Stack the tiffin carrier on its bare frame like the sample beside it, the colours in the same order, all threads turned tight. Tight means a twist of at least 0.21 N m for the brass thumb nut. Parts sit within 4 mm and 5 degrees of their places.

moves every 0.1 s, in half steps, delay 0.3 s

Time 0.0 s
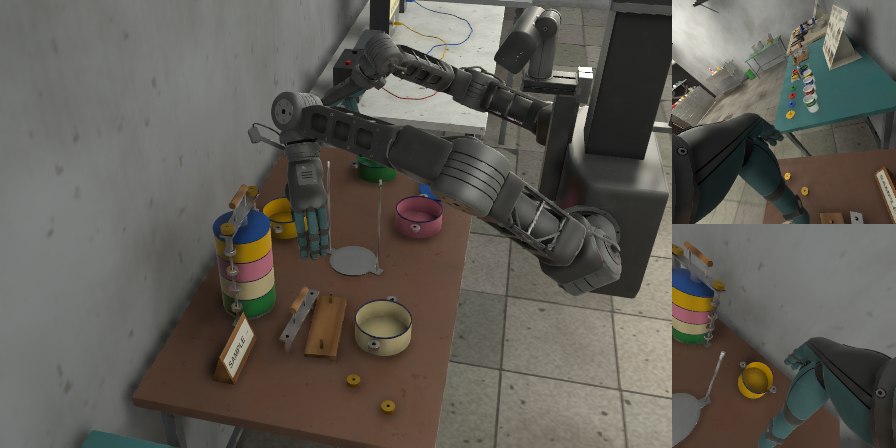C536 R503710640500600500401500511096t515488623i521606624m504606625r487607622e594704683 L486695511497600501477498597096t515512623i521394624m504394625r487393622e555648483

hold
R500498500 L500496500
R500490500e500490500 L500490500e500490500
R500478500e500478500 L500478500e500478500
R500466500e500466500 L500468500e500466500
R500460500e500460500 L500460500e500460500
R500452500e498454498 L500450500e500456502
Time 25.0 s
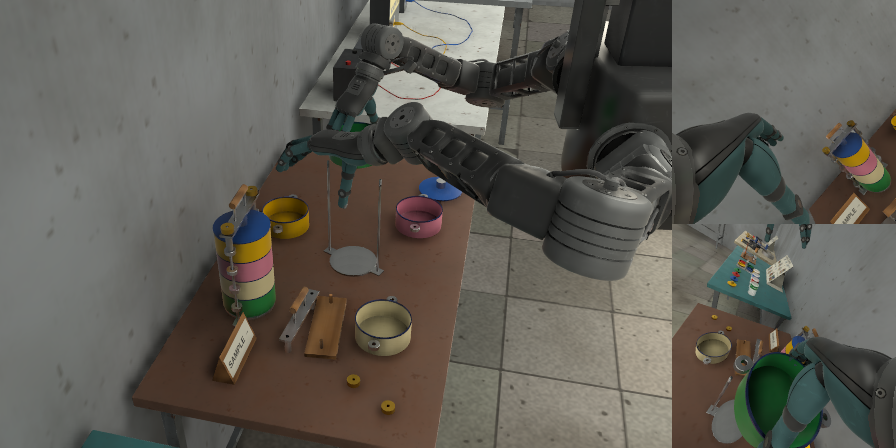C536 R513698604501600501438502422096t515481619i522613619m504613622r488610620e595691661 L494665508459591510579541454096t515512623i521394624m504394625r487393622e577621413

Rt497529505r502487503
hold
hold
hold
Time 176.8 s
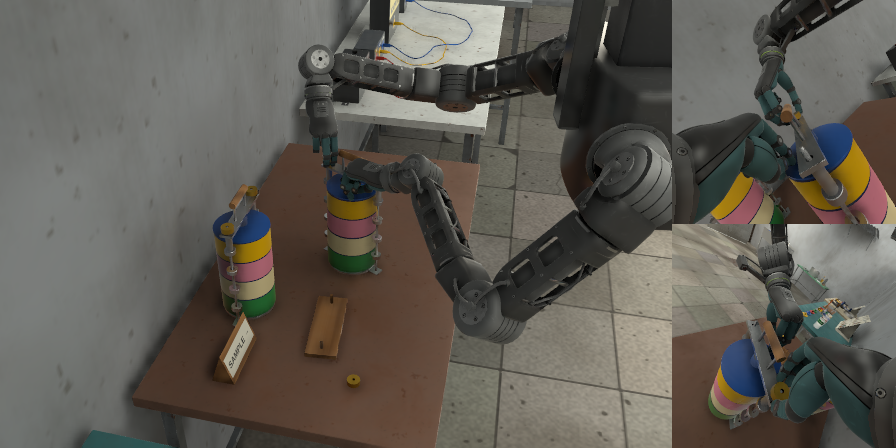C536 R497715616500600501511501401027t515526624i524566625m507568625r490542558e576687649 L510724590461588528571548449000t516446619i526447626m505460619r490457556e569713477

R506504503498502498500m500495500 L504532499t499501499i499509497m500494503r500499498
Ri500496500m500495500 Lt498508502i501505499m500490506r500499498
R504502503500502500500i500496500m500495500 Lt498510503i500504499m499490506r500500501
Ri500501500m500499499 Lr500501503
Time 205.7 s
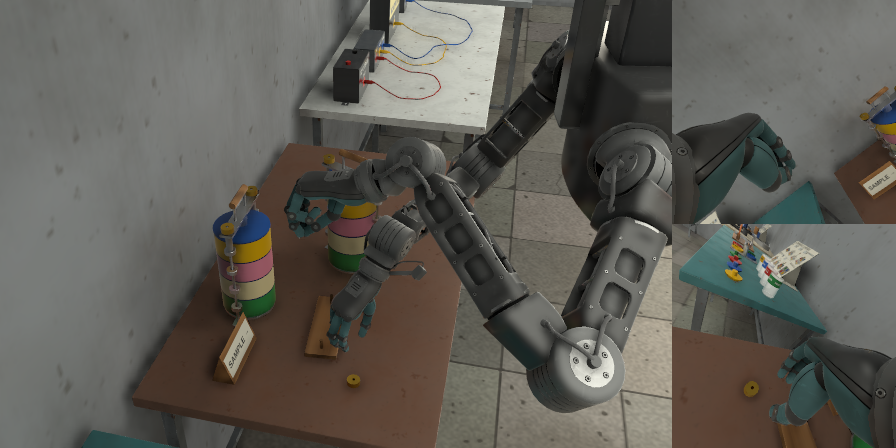C536 R510762508496600499427496432040t514519624i524574625m506575626r490541566e583715599 L490667477459591497588539474000t515458621i523453624m505453623r490460564e581678411

R500518500e494496501 Lt499506501i499497501m499497501r500499497
Lt500506502i499497501m500497502r500499497
R500502502 Lt500505501
Lt500499500i499501500m500501500r500499500
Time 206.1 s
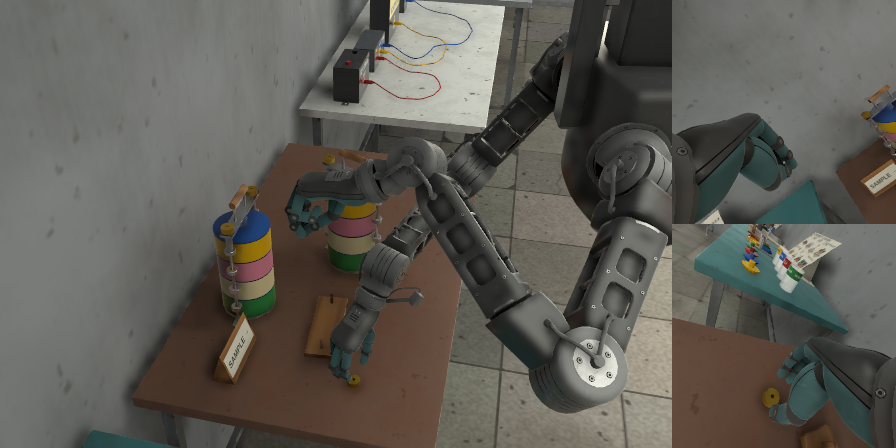C536 R511772501500600501430501429040t514519624i524574625m506575626r490541566e577711593 L490667476459591497588539474000t515457621i525453624m506453624r490460560e582678411

Lt502483493i497509496m499508495r500500502
Lt504470485i495516492m498515490r500499501
Lt504471484i495516491m499514490r500499498
R498498500 Lt503482491i497511495m499509495
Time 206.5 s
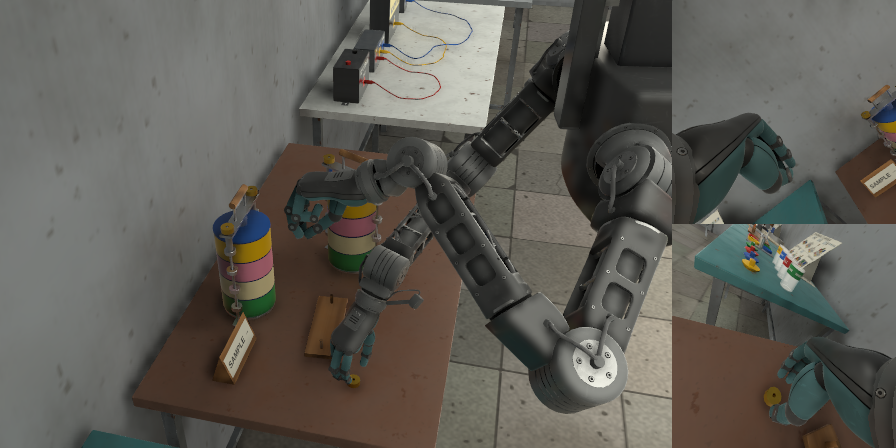C536 R511773501500600501430500429040t514519624i524574625m506575626r490541566e577711593 L490667476459591497588539474000t515461622i524451625m505451625r490458558e582678411

Lt501491495i498507497m498504498r500499498
Lt500499499i499502499m498500500r500499498
Lt498507502i499497501m498496502r500499498
Lt499508502m500495502r500500499
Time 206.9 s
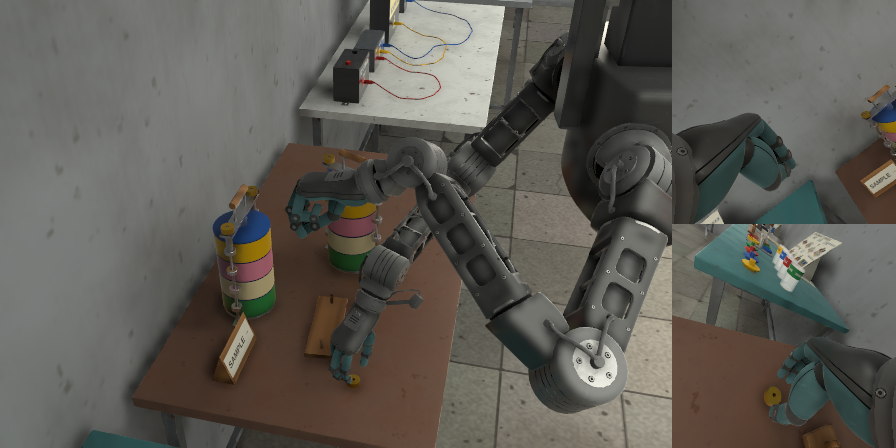C536 R511773501500600501430500429040t514519624i524574625m506575626r490541566e576711593 L490667476459591497588539474000t517456620i525453624m507454623r490457557e582678411

Lr500501502
R498502498500498498500 Lt500499500i499501500m500501500r500502504
R500506498e490490500 Lt502483494i497509496m500509495
R500508498e487488504 Lt504470486i495516492m499515491
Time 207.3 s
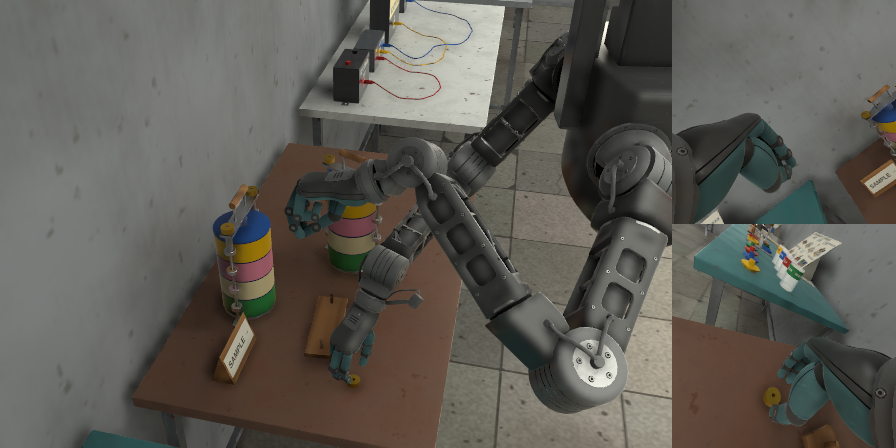C536 R510773501500600501430500429040t514519624i524574625m506575626r490541566e576711593 L490667476459591497588539474000t515462621i525450625m505450625r490457555e582678411

R500510502e489490504 Lt504471485i495515492m499514491r500499498
R500512500e491492503 Lt503482491i497511495m499509495
R500512500e492494501 Lt501491495i500508496m498504497
R500512500e492494501 Lt500499499i500503499m497500500r500499498
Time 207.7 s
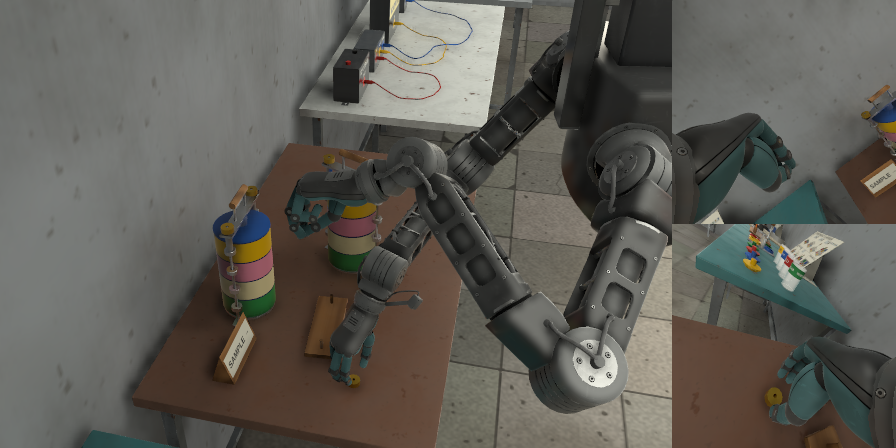C536 R510774501500600501430501428040t514519624i524574625m506575626r490541566e574709593 L490667476459591497588539474000t515456620i522451625m506454623r490458559e582678411

R500512500e492492501 Lt499507501i500498501m498496502r500499498
R500512500e492492501 Lt499509502i500497501
R500512500e492492499 Li500499501r500501502
R500512500e494492499 Lt500500501i499501500m500501500r500502504
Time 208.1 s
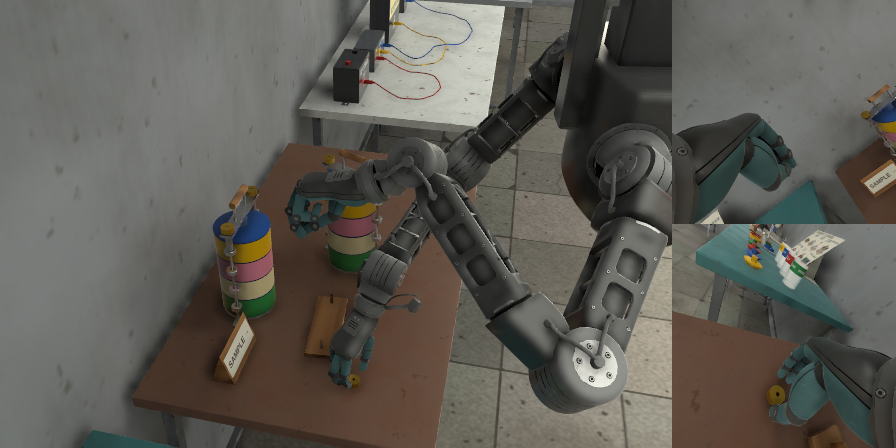C536 R510776501500600501430501428040t514519624i524574625m506575626r490541566e573707593 L490667476459591497588539474000t516456620i525451625m504453623r490457556e582678411

R500510500e494492499 Lt502483494i497509496m499508495
R502508500e492492501 Lt504469485i495517491m499515490
R500506500e492492501 Lt504471485i495515492m500514491r500499499
R500506500e492492501 Lt503483492i498511495m500508496r500499497
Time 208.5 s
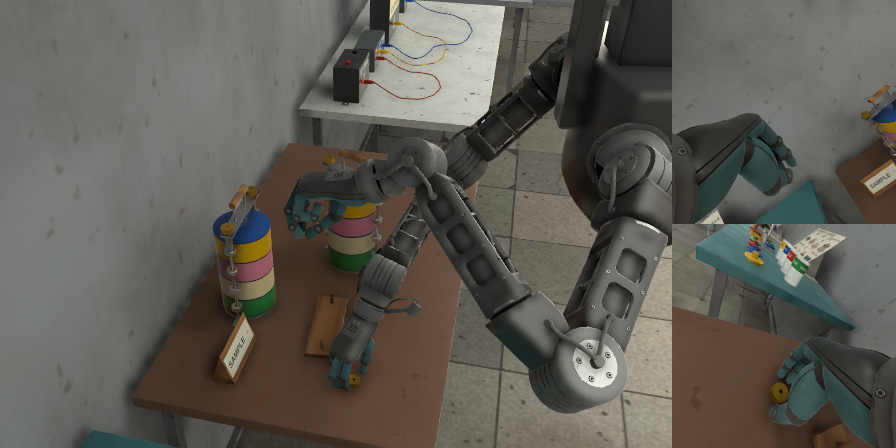C536 R510779501500600501430501428040t514519624i524574625m506575626r490541566e571705593 L490667476459591497588539474000t515462622i524450626m505451625r490458558e582678411

R500506500e494494499 Lt501491496i500508497m499504498
R500506500 Lt500500499i499502499m498500500r500499498
R500506502 Lt498508501i498497501m498496502r500499498
R500500500m500501500 Lt499509502m500495503r500499499
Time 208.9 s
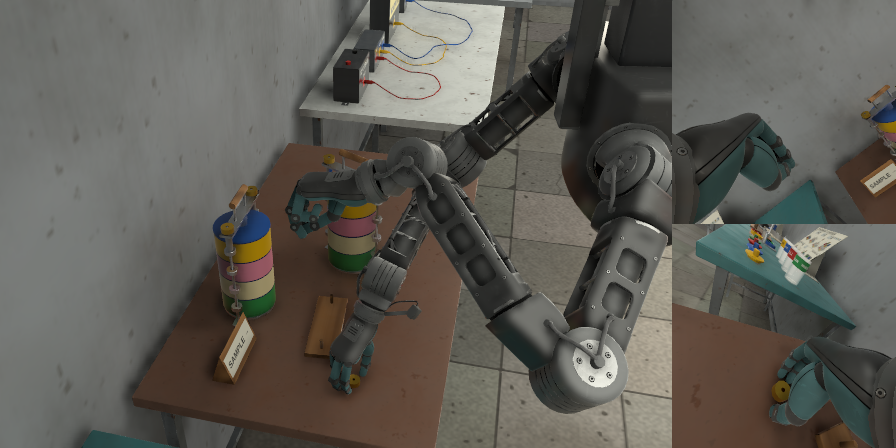C536 R511780501500600501430501428040t514519624i524574625m506575626r490541566e569704593 L490667476459591497588539474000t517455620i526453624m507454623r490457557e582678411

Rt501500500 Li500498501m500496502r500501502
Lt500503501i500500501r500502504
Lt500500501m500501500r500502504
Ri499501500 Lt500499501i499502499r500501503
